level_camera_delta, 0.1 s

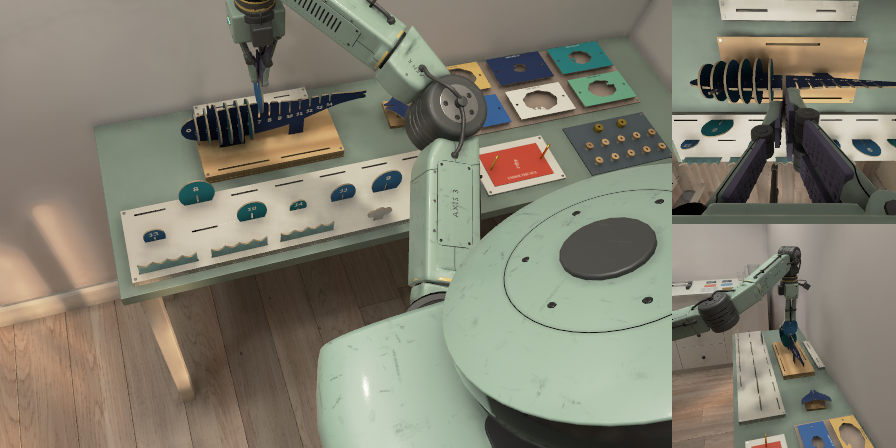R -64 780 785, 1 100 1, 95 -1 31, 2. Base. Camera 971, 8 85 52, 100 -9 0

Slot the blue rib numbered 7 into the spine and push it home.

R500521500500500500498 B500500500
